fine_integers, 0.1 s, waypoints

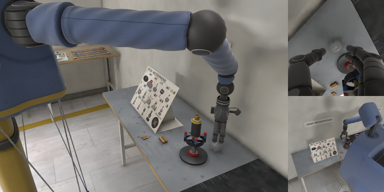R 769 -536 93, -2 -1 -100, -79 -61 2, 60, tips 0 -42 176, 15 40 178, -15 41 178. Base. Camera -54 -1106 797, 49 74 -45, 82 -57 -3
76902,-53597,9318,28076,-13712,-205,6007,0,-4209,17628,1517,4032,17764,-1517,4062,17780,0,0,0

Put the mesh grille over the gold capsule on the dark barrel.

76946,-53582,7549,28063,-13754,-227,5964,0,-4184,17624,1517,4043,17756,-1517,4073,17773,6,95,5
